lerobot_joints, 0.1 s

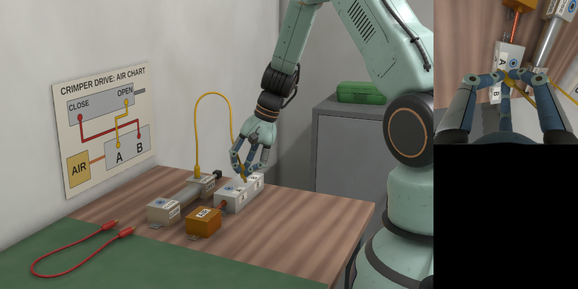R joints 36 32 113 48 28 -61, 443 -238 104, 32 13 -94, 91 -30 27, 11, tips 0 -10 144, 12 7 145, -15 8 146. Torso joints 307. Base. Camera -81 837 557, 47 -83 -31, -88 -48 -2
{"j1.pos": 35.9, "j2.pos": 31.6, "j3.pos": 112.7, "j4.pos": 47.6, "j5.pos": 27.9, "j6.pos": -61.2, "grip.pos": 8, "thumb_x.pos": 0.0, "thumb_y.pos": -10.3, "thumb_z.pos": 143.9, "index_x.pos": 12.1, "index_y.pos": 6.9, "index_z.pos": 144.9, "middle_x.pos": -14.8, "middle_y.pos": 8.1, "middle_z.pos": 145.8, "t1.pos": 306.7, "forward.pos": 0.0, "left.pos": 0.0, "turn_left.pos": 0.0}

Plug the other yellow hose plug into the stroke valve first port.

{"j1.pos": 36.6, "j2.pos": 31.6, "j3.pos": 114.7, "j4.pos": 61.8, "j5.pos": 27.5, "j6.pos": -83.2, "grip.pos": 0, "thumb_x.pos": 0.0, "thumb_y.pos": -0.4, "thumb_z.pos": 138.1, "index_x.pos": -10.6, "index_y.pos": 0.3, "index_z.pos": 130.9, "middle_x.pos": 12.1, "middle_y.pos": -3.1, "middle_z.pos": 127.8, "t1.pos": 306.7, "forward.pos": 0.0, "left.pos": 0.0, "turn_left.pos": 0.0}
